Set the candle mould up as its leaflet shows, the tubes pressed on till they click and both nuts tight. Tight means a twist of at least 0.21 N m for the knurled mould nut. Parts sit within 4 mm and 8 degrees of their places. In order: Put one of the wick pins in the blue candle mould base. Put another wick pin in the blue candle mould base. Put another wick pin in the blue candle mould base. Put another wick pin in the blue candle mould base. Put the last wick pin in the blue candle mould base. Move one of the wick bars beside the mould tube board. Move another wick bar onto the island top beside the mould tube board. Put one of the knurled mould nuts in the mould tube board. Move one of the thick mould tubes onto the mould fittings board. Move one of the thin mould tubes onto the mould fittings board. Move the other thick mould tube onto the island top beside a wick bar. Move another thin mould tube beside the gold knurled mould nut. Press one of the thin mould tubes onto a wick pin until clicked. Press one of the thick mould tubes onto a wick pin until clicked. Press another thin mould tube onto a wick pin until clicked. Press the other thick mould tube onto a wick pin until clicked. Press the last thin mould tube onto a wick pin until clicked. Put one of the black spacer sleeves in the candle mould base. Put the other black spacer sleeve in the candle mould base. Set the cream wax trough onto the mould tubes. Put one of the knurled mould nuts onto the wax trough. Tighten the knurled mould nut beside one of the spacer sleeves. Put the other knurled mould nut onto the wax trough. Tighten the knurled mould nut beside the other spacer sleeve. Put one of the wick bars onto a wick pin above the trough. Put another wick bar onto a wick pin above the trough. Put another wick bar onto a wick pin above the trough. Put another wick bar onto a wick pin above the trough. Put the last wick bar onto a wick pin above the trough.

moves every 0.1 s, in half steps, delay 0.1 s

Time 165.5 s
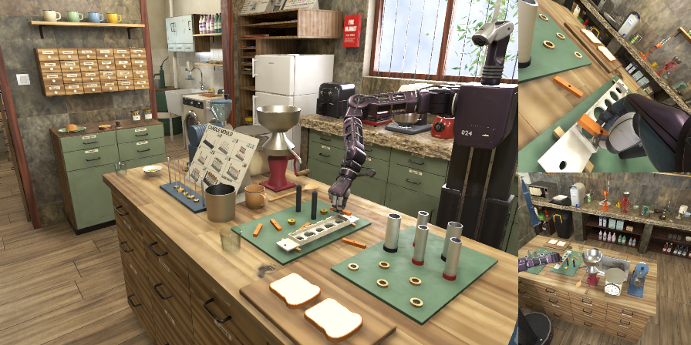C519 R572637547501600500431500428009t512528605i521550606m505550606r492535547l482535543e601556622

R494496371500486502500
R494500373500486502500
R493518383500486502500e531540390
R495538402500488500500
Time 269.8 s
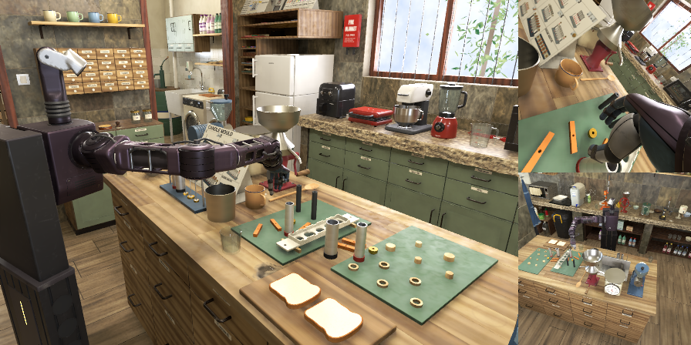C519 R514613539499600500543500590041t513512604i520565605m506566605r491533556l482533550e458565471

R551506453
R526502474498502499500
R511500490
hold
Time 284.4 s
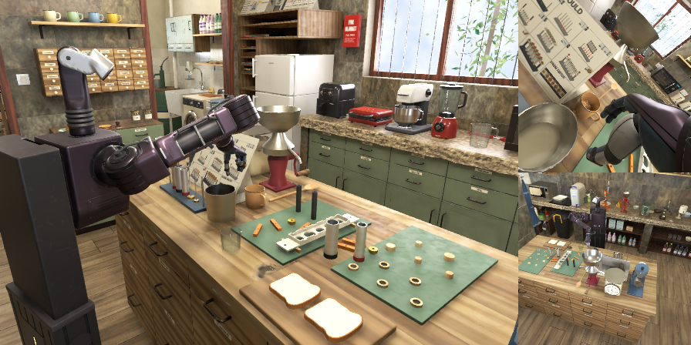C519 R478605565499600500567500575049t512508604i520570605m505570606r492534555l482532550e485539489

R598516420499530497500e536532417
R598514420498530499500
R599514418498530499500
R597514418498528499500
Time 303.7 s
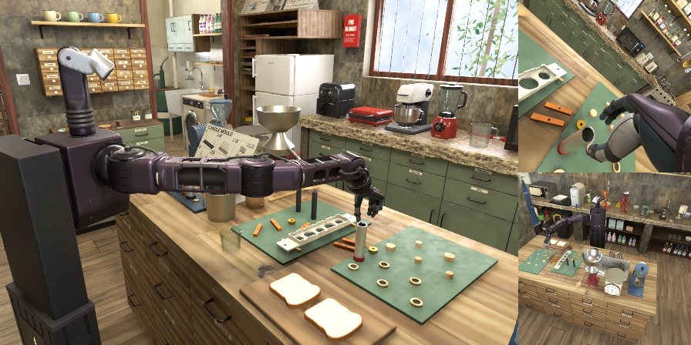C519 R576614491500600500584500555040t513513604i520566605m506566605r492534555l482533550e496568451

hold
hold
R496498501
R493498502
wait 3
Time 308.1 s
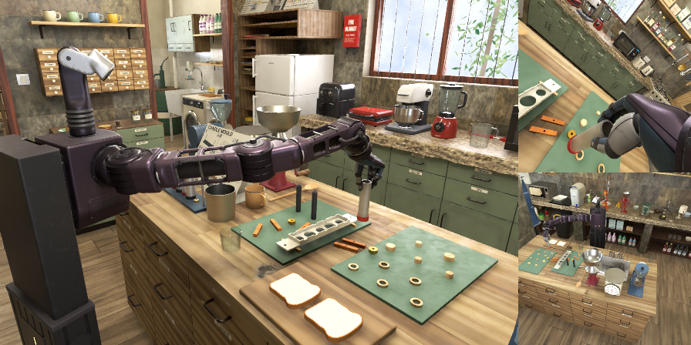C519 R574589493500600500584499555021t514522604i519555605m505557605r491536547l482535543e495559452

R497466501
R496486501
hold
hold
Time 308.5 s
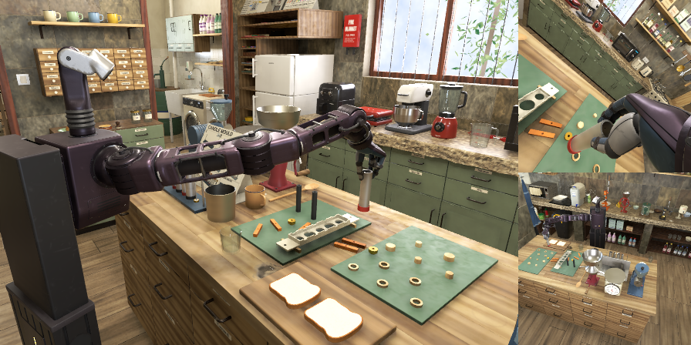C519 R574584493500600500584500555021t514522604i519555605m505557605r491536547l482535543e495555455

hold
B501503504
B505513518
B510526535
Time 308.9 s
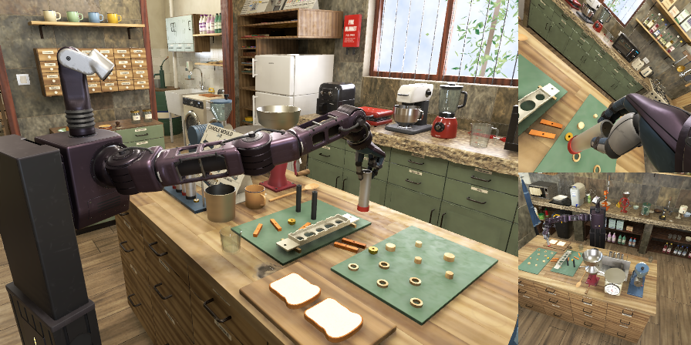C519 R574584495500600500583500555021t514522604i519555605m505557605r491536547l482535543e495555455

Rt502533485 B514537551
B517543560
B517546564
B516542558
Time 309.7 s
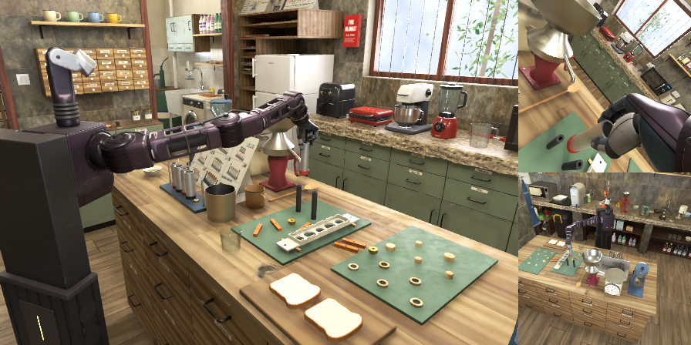C519 R540583574501600500565500576021t513522604i519555605m505557605r491536547l482535543e476555513

hold
hold
hold
hold
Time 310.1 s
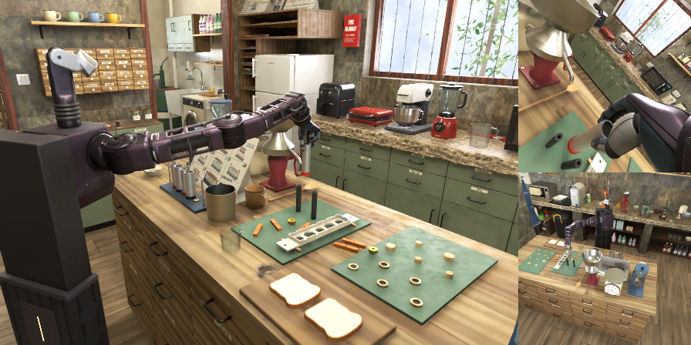C519 R541584572500600500565500576021t513522604i519555605m505557605r491536547l482535543e476555513

hold
hold
hold
hold
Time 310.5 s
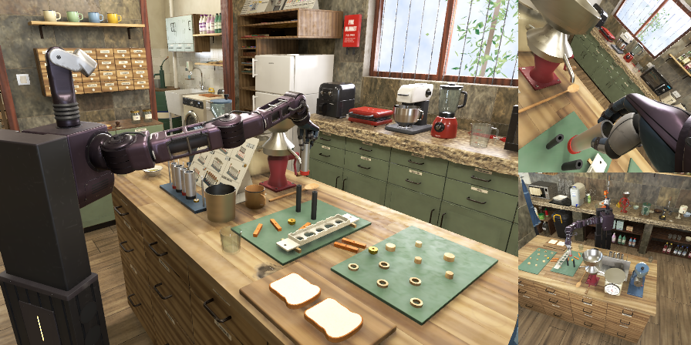C519 R541584573500600500565500576021t513522604i519555605m505557605r491536547l482535543e476555514

hold
hold
hold
Re498490499
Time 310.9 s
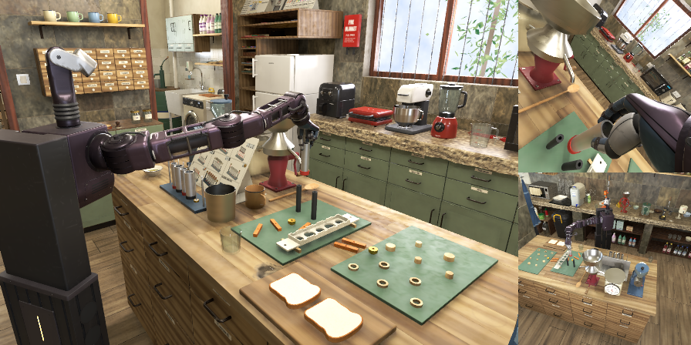C519 R541584573500600500565500576021t513522604i519555605m505557605r491536547l482535543e476555514

hold
Re497482500
hold
hold
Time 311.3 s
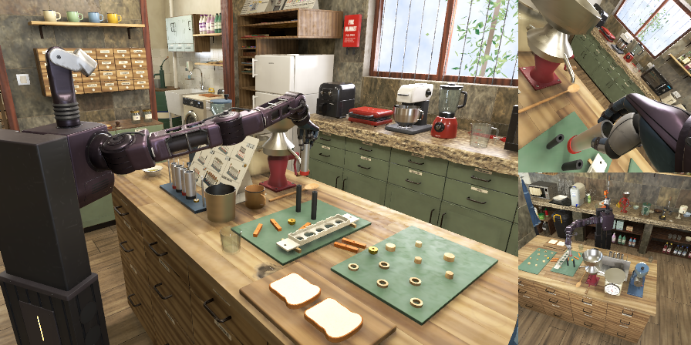C519 R541584573500600500565500576021t513522604i519555605m505557605r491536547l482535543e476553513

hold
hold
R468496507500498500500e504492471
R435494515500496500500t502532485
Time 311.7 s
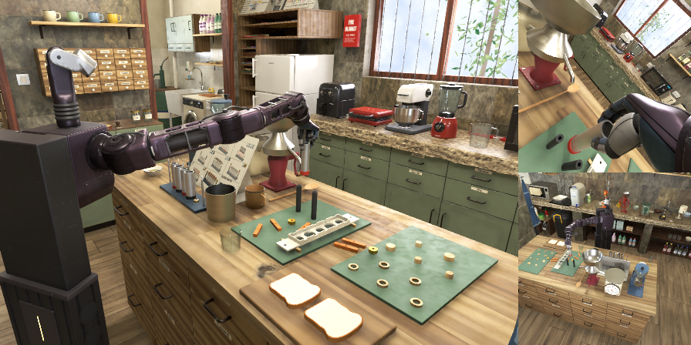C519 R541584573500600500565500576021t513522604i519555605m505557605r491536547l482535543e475552513

R400490522500494500500
R381488528500492500500
R369486534500492500500
R367486535500492500500
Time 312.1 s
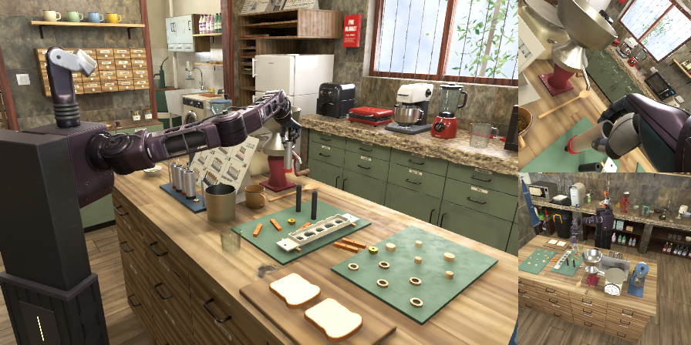C519 R522582578501600500562499579021t512522604i519555605m505557605r491536547l482535543e477551502

R367486535500492503500e498488489
R367486535500492503500e496482502
R365486536499490502500e493478513
R365486536499490502500e492478524
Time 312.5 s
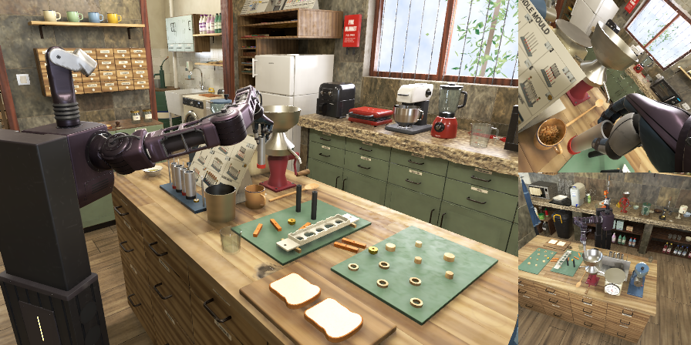C519 R497580585501600500558499582021t512522604i519555605m505557605r491536547l482535543e476549499

R365486536499490502500e489472532
R365486536500492500500e486466539
R367488535500492500500
R367488535500492500500e474452553
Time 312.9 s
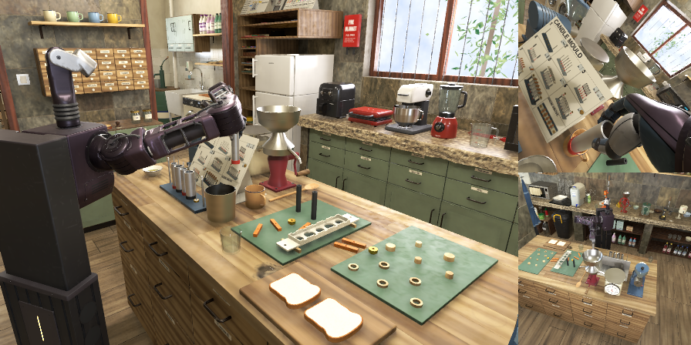C519 R472578592501600500553499585021t512522604i519555605m505557605r491536547l482535543e474544505

R368488536499490502500e466446557
R368488536499490502500e460446562
R369498534500492503500e458458568
R379518531502492501500e462478569
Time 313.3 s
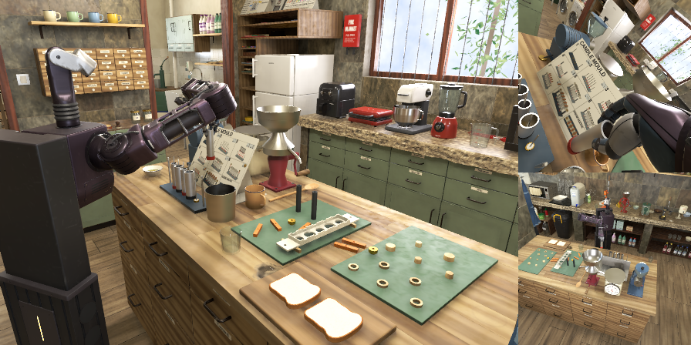C519 R447576599501600500548500588021t512522604i519555605m505557605r491536547l482535543e468534516

R415560522e481512560
R453600510e498538548
R483626503t505533486m500481491e509552536
R496632499e511556530
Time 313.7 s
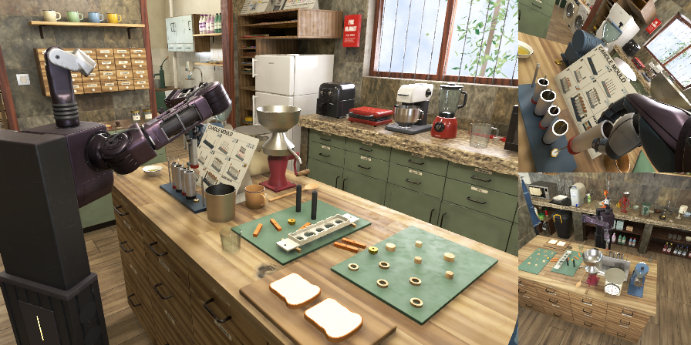C519 R432589603500600500545500589021t512522604i519555605m505557605r491536547l482535543e464534529

R496628499
R496618499
R496596499
R498568499
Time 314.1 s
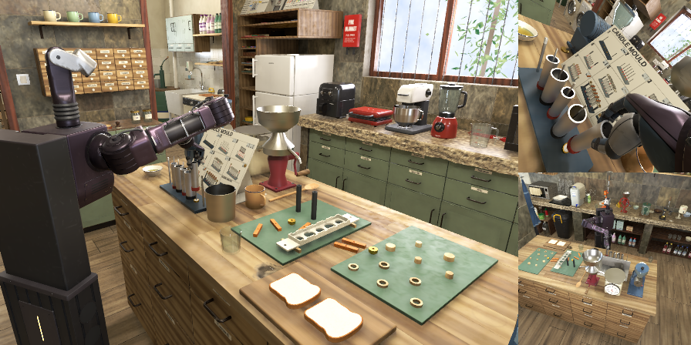C519 R432614603500600500545500589021t512522604i519555605m507557605r491536547l482535543e465545535

R498536499
R497516498
hold
hold
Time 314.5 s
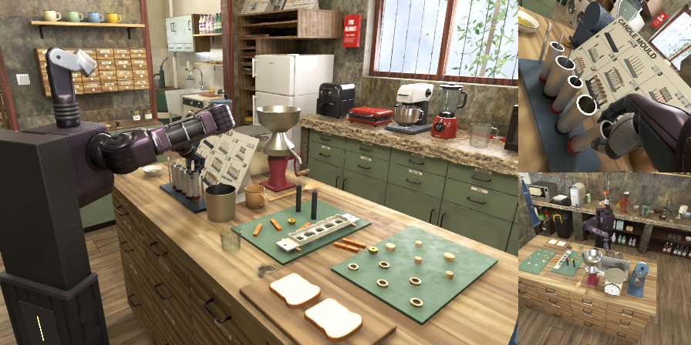C519 R432621603500600500545500589021t512522604i519555605m507557605r491536547l482535543e466551537

R498498499
hold
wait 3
R498502499499500502500
R500508500t506534485
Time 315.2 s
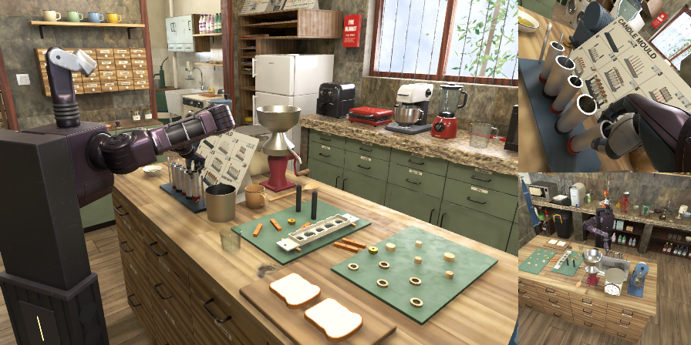C519 R432621603500600500545500589021t512522604i519555605m507557605r491536547l482535543e466552537

R502510501500500503500
R500510500
R497510500
R496510499e496498505
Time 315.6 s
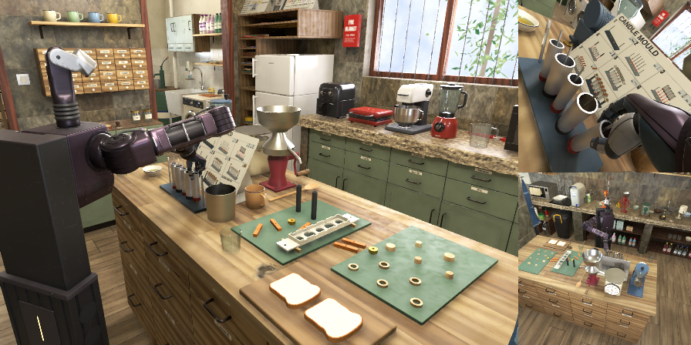C519 R432623603498600500545501589021t514521604i519555605m507556605r491536547l482535543e466553537

Re498498503
hold
hold
hold
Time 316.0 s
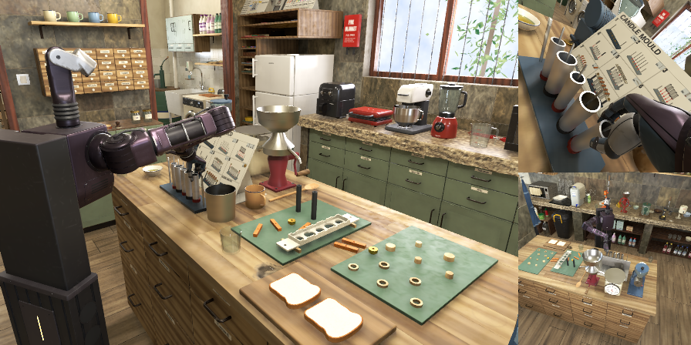C519 R432625604498600500545500589021t515521604i519555605m507556605r491536547l482535543e466553537

R498500499t502534485
hold
R498504499
R498508499
R498512499
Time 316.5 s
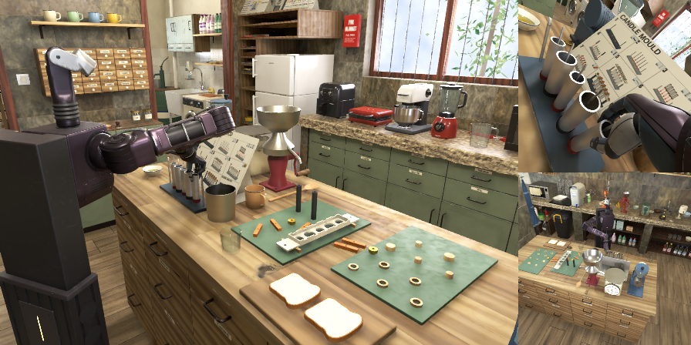C519 R432625604498600500545500589021t514521604i519555605m507556605r491536547l482535543e466553537

R498514499
R498518499
R500522497
R500526497
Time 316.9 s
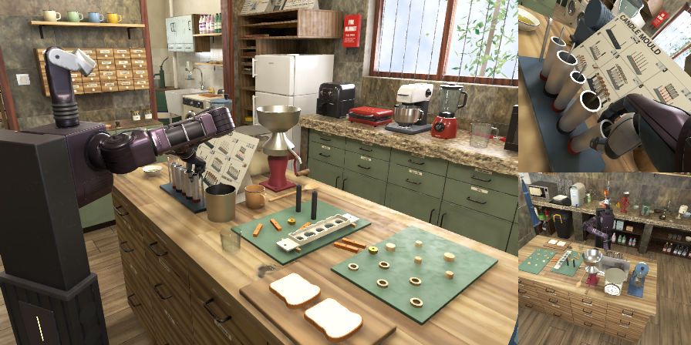C519 R432625604498600501545500589021t514521604i519554605m506556605r491536547l482535543e466554538

R500528497t502534485i499485494m498483492
R500530497t502535484i498484494m498484493
R502528497
R502520497
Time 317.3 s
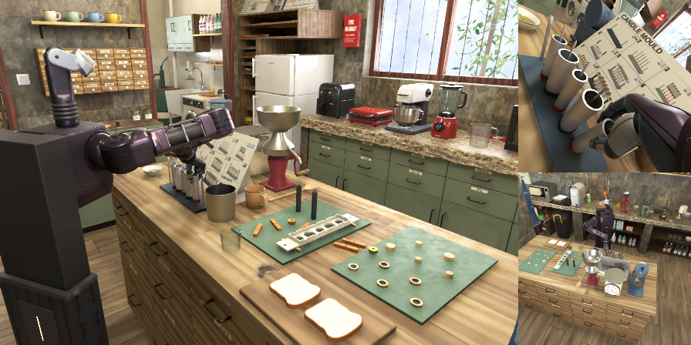C519 R432627604499600502545499589020t515521604i520553604m506555604r491536547l482535543e466555538

R504512495497500500500
R504506495
R504502495
R504500495
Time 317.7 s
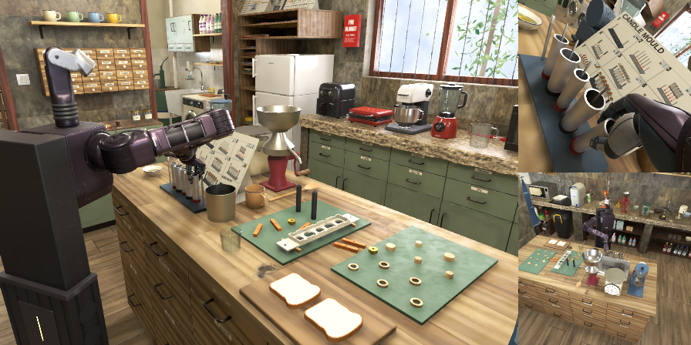C519 R431627604498600501544500590020t515522604i520554604m505556604r491536547l482535543e466556538

R504500495
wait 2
R504500495t500523492i499490497m500489496
R504498495t500506499i500497499m500497499
R502496497t500499500i500501500m500501500
R502492497t499497500i499503500m500503500
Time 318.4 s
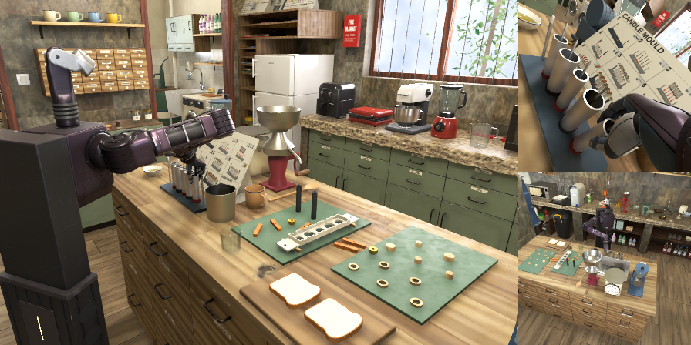C519 R432627604498600501544500590022t516521604i520554605m505556605r491536547l482535543e466555538

R500468497t499497500i499504500m500504500
R500440497e498458486
R500406500m499500500
R510390497500502500500i500499500m500499500
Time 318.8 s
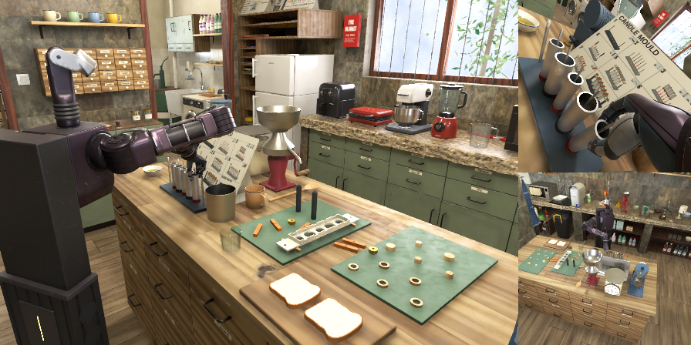C519 R433622603498600501545500589029t516517605i519559605m505560605r491536547l482535543e466552536

R548408488498508499500t499499500i501500500r500499503l500499503
R588444477498514499500t498500499i500501500m500501500
R619482472498518499500t498501500r501498504l501498503e535508424
R627506471500518500500t498501500r500499505l501499503e534520426
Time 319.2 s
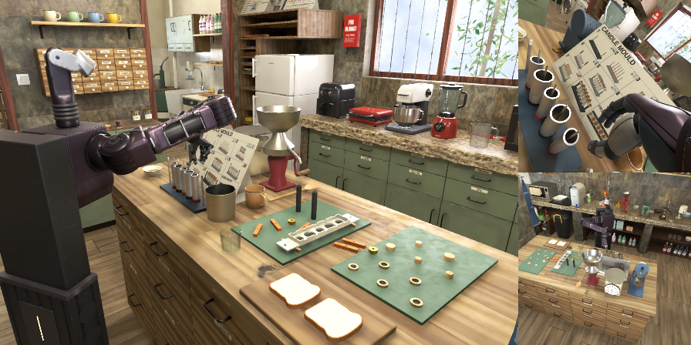C519 R444604601498600500550501587030t514517604i520559605m505560605r491535550l482534546e471545523

R630518470500518500500i500501500l501499503e531532429
R627518471500518497500l500500502e528546437
R628518469500520497500m500500501r500500502l500500502e522542442
R629518468500520497500
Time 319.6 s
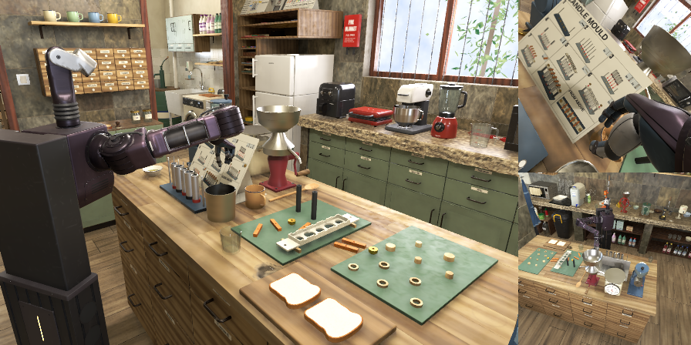C519 R469607595498600500560501580030t513518605i519560605m505560605r491534554l482533549e476552510

R628518469498520499500
R630518470498518499500
R629518472500518497500
R628518469500518497500e503514492
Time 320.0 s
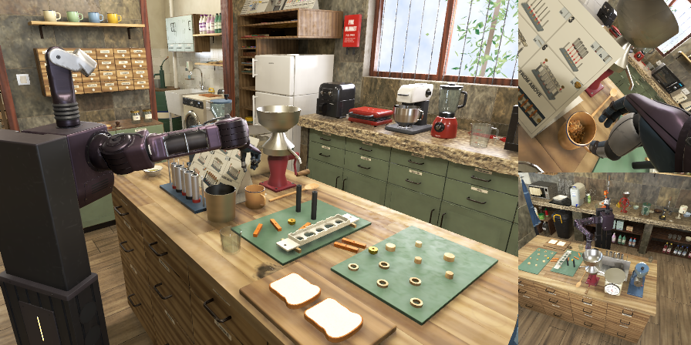C519 R492611590498600499569502573030t513518605i519561605m505560606r491534556l482533550e477556505

R628518469500520497500e501510506
R629516472501520498500e499510519
R623516473501518498500e498514530
R615514474501516496500
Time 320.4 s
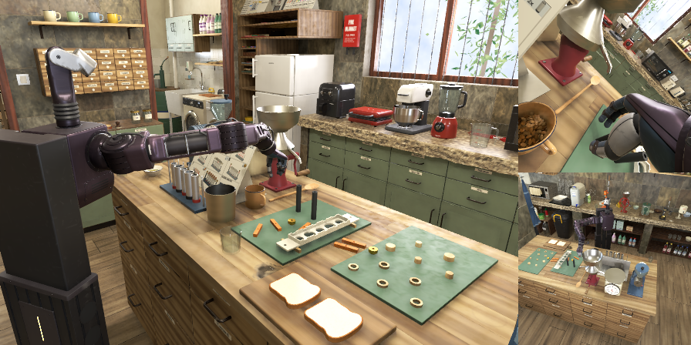C519 R517614583498600499577502563030t513518605i519561605m505560606r491534556l482533550e478558506

R592512478501514496500
R565508485500510497500
R534502495501506498500
R513500499
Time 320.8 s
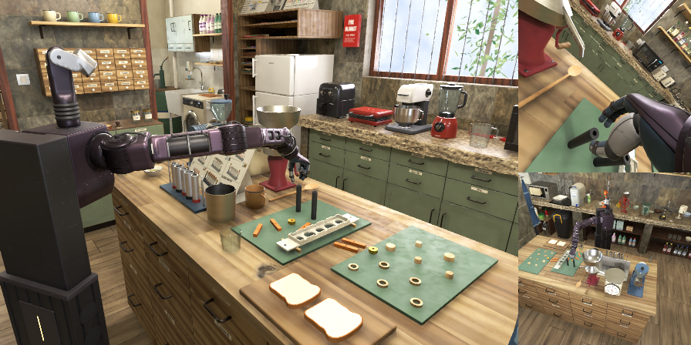C519 R537617579499600499583501556030t513518605i519561605m505560606r491534556l482533550e477562513

hold
hold
hold
hold
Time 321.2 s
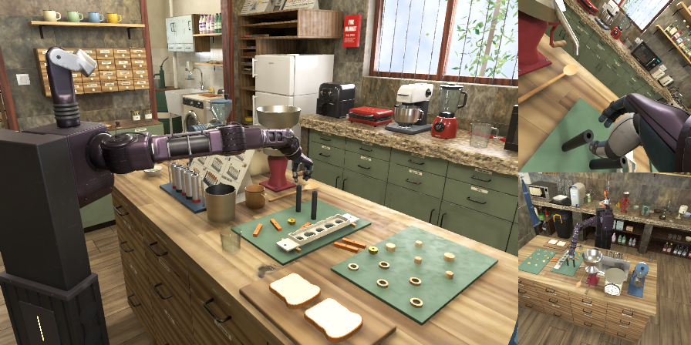C519 R539617579500600500584500555030t513518605i519561605m505560606r491534556l482533550e476563515

hold
R492520501
R488540503
R488552503
R492546501
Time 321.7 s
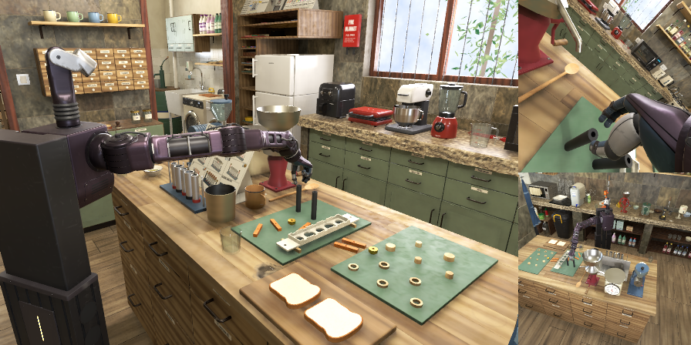C519 R538621579500600500584500555030t513518605i519561605m505560606r491534556l482533550e476564515

R496528499
R497510498
hold
hold
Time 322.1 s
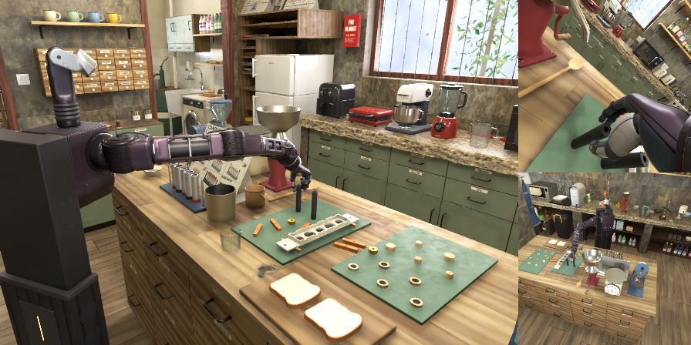C519 R538628580500600500584500555030t513518605i519561605m505560606r491534556l482533550e476567516

hold
Rt500505500i500496500m500494500
hold
Rt500505500i500496500m500494499
Rt500505500i500496500m500494499
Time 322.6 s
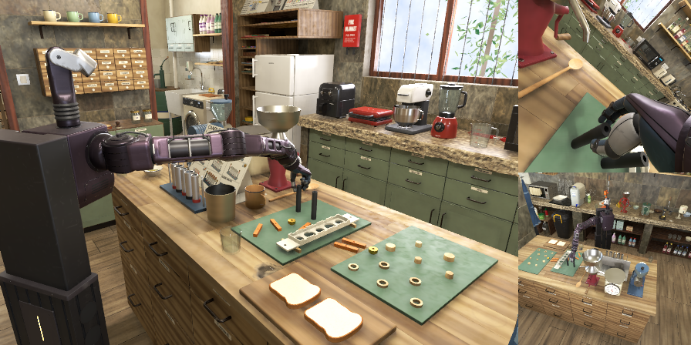C519 R538628579500600500584500555023t513521605i520558605m505556606r491534556l482533550e476567516

Ri500496500m500495500
Rt499504500i500496500m500496500
Rt499500500i500496500m500501500
Ri500496500
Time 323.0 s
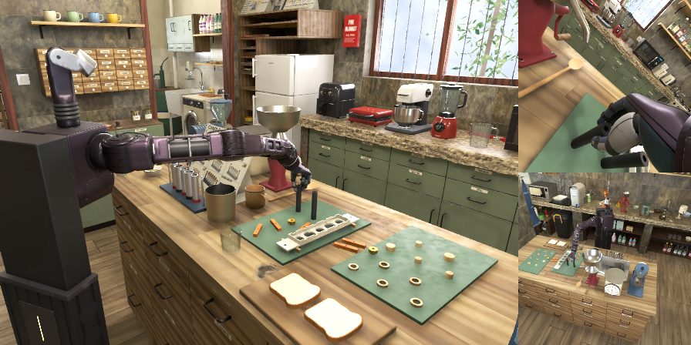C519 R538628579500600500584500555015t513524605i520553605m505551606r491534556l482533550e476567516

Ri500495500
Rt501508498i500499499m500496499
Rt501514496i500498498m500494498r500500498l500500498
Rt501510498i500499499m500496499l501500498
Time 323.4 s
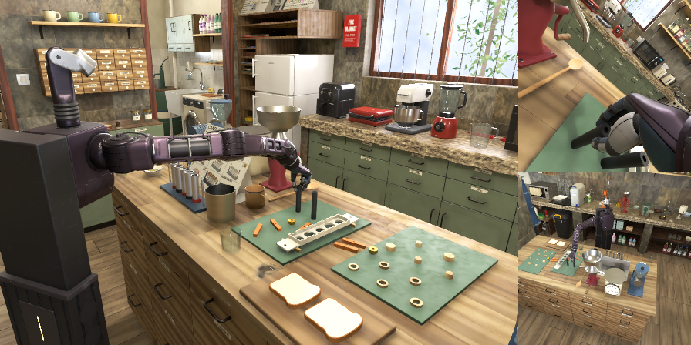C519 R538628579500600500584500555015t512524605i520550606m505552605r491534556l482533550e476567516

Rt501509498i499497499m500495498r500500497
Rt501510498i499496499m500494498l501501498
Rt501511497i499495499r500500498
Rr500500498l500500498
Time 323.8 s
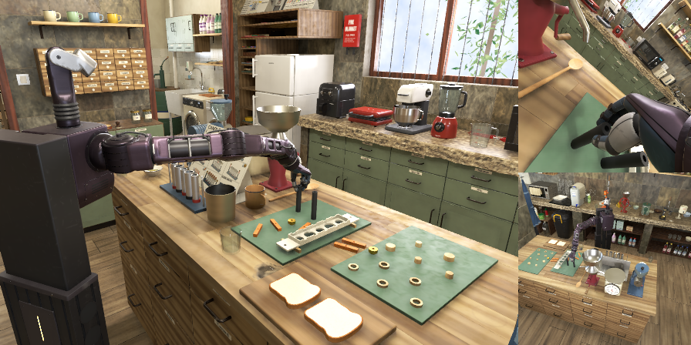C519 R538628579500600500584500555013t513526605i520552605m505552605r492534552l483533547e476567516

Rr500500498l500500498
R496494499r500500498
R496466499
R496432499r500501498l500501498
R497394498e501452488
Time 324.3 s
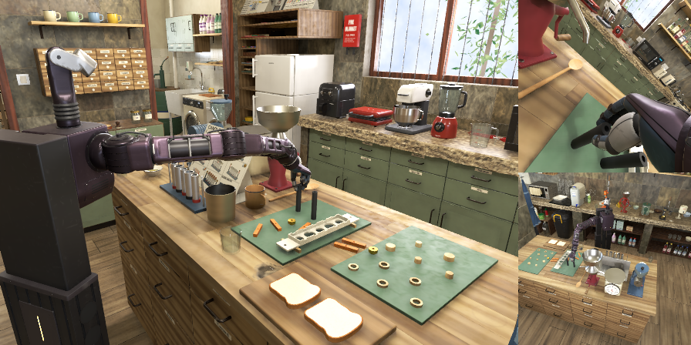C519 R537626580500600500584500555013t513526605i520551605m505552606r492534550l482533545e476566515

R496372499
R496360499
R494358501i499495498m500493497r500501499l500501499
R494358501t501512496m500492497
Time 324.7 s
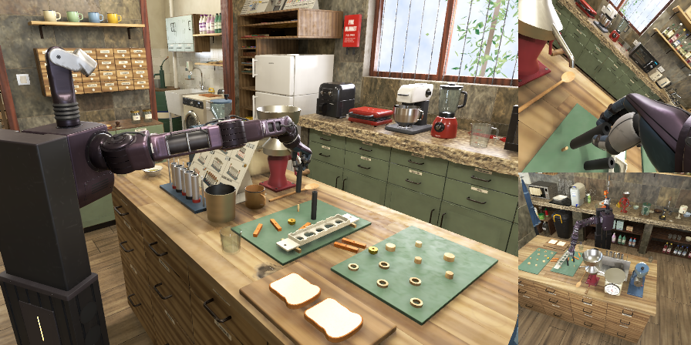C519 R537603579500600500584500555013t513526605i520551605m505552606r492534549l482534543e476557513

R486362505498498499500t501514495i499494497m499492496
R462376519498492499500t501515495i499494498m499491496r500501499e478442524
R430398536498484499500
R401436549500478500500t501512496i499495499m500493497
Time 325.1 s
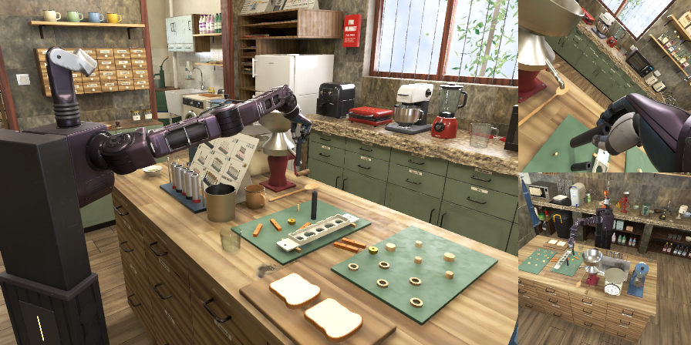C519 R535577581500600500582500557012t513526604i520551605m505551605r492536547l482535543e473546517

R381470559500472500500t501510497i499496499m500494497
R374492562500470500500t501511496m500493497
R373500564499470502500t500513496i499495498e493488503
R370500567500470503500t500515496i499494498m500492497e489484515
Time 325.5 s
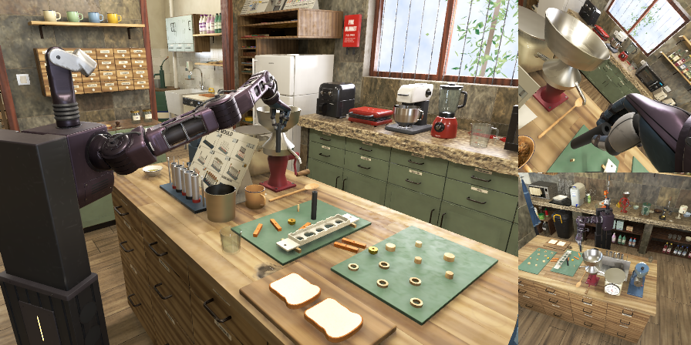C519 R514569592501600499572500570012t514526604i520551605m505551605r492536547l482535542e472541515

R370502567500468503500e487484525
R369500566502468501500t501515495
R370502564500468500500
R372500565500470500500
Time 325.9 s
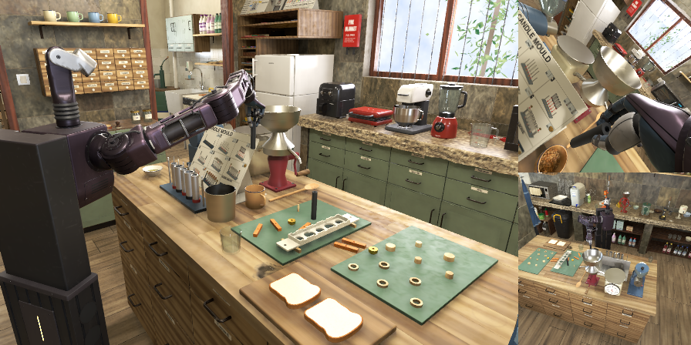C519 R490569605501600500556500583012t513526605i520551605m506552605r492536547l482535542e469538520

R373500566499470502500e469486554
R372500565500470503500t500512496i499495498e463484557
R372500565502470501500t500510497i499496499m499493497e460486560
R373500564502470501500t500512496i499495498m499492496
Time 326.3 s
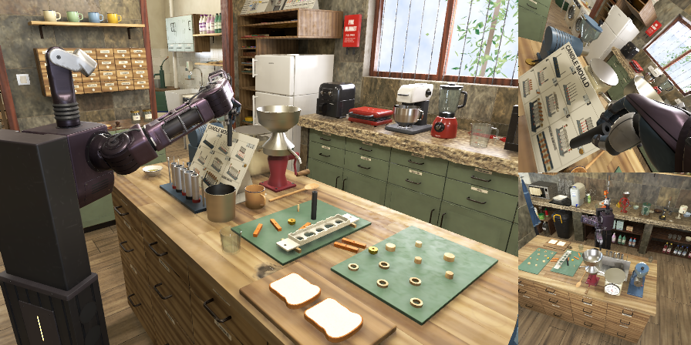C519 R466569618501600499538501593012t513526604i520551605m506552605r492536547l482535542e463535530

R373498564500470500500t501514496
R373500564500470500500t500510497i500496499m500494497
R373500564502470501500e437500570
R373500564502468501500e429502567
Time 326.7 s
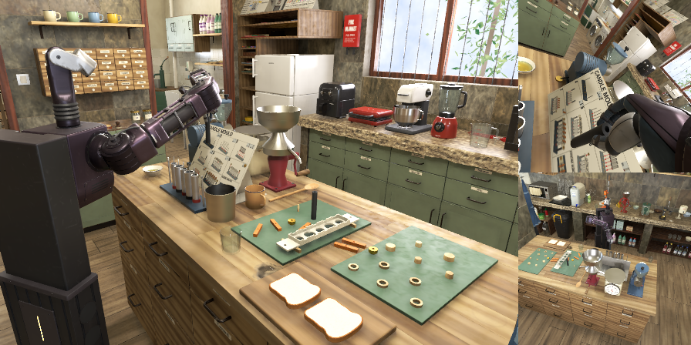C519 R441569631501600499518501598012t513526604i519551605m505551605r492536547l482535542e454534544

R373498564502468501500t500512497m499493497
R373498564500470500500t501513496i499495498m499492497
R373502564500470500500t501515495i499494498m499491496
R374516562502470501500
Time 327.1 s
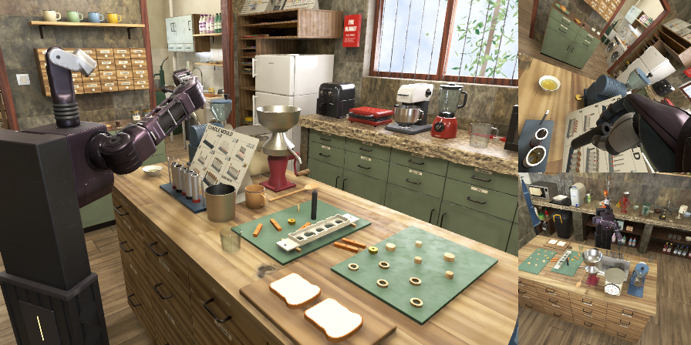C519 R417569644500600499497501600012t513526605i520551605m505551605r492536547l482535542e438536558

R385534557503472500500
R414568541503480500500
R447594526501488498500
R477594511
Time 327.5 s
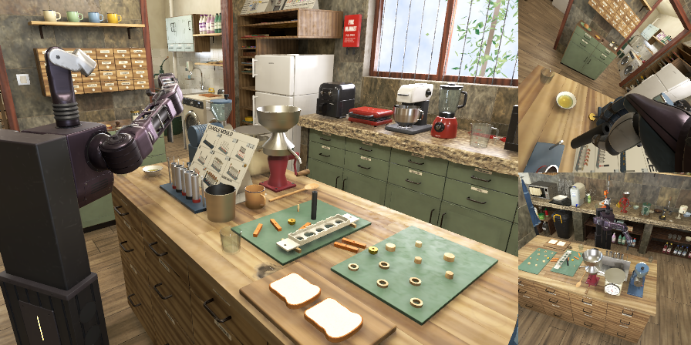C519 R396576655500600499479501598012t513527604i520551605m505551605r492536547l482535542e418545569

R493572503t500512496i499495498e515546506
R500540497502500501500t500511497i499496499m500493497
R500516497t500509497i499497499
R497502498t500510497
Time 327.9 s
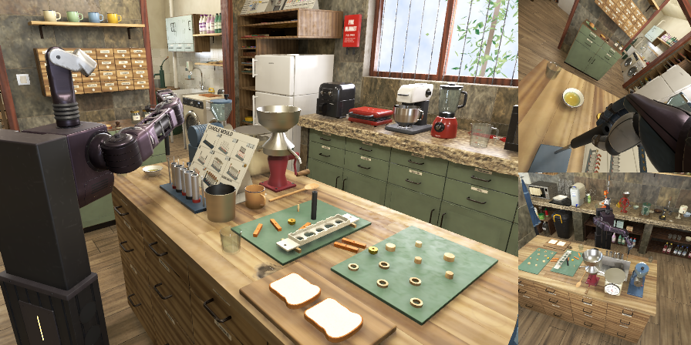C519 R393591657500600499477501597012t513526604i520551605m505551605r492536547l482535542e419553571

R497500498
hold
hold
hold
